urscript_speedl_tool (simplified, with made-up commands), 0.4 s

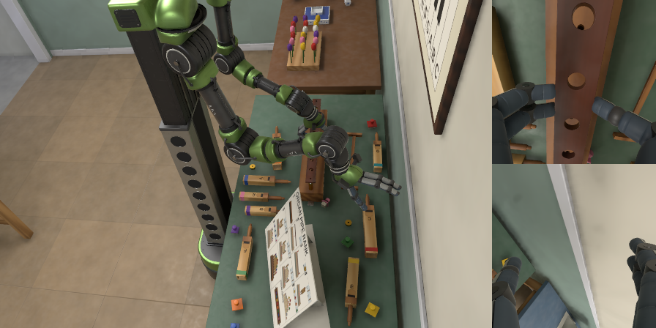R 243 1063 725, 73 55 -40, 51 -84 -21, 126, tips 0 -75 146, 12 74 147, -12 74 147. L 103 1361 1267, -4 100 4, 99 4 -16, 34, tips 0 26 129, 12 -25 130, -12 -25 130. Base. Camera 1481, -11 76 64, 99 14 0

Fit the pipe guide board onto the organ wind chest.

right: speedl(in_tool([0.000, 0.000, 0.000, 0.00, 0.00, 0.00]), a=5)
right: rq_move(0)
right: set_thumb([0.000, 0.000, 0.000])
right: set_index([0.000, 0.000, 0.000])
right: set_middle([0.000, 0.000, 0.000])
left: speedl(in_tool([-0.001, -0.002, 0.016, -0.04, -0.01, 0.01]), a=5)
left: rq_move(217)
left: set_thumb([0.000, 0.000, 0.000])
left: set_index([0.000, 0.000, 0.000])
left: set_middle([0.000, 0.000, 0.000])
set_base([0.000, 0.000, 0.000])
